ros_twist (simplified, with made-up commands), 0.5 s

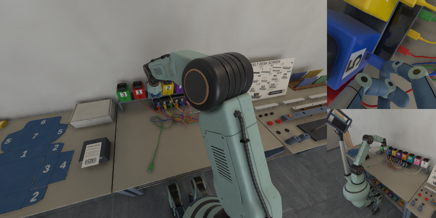R 616 117 147, 33 -4 -94, -94 6 -33, 17, tips 0 28 102, 7 8 146, -5 9 145. Base. Camera 58 191 644, 64 -16 -75, -24 -97 0

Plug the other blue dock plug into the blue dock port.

twist: {linear: {x: 0.020, y: 0.000, z: 0.002}, angular: {x: 0.01, y: 0.00, z: 0.00}}
gripper: {position: 0.007}
thumb: {thumb_x: 0.000, thumb_y: 0.000, thumb_z: 0.000}
index: {index_x: 0.001, index_y: -0.004, index_z: 0.000}
middle: {middle_x: -0.002, middle_y: -0.002, middle_z: -0.001}
cmd_vel: {linear: {x: 0.000, y: 0.000}, angular: {z: 0.000}}
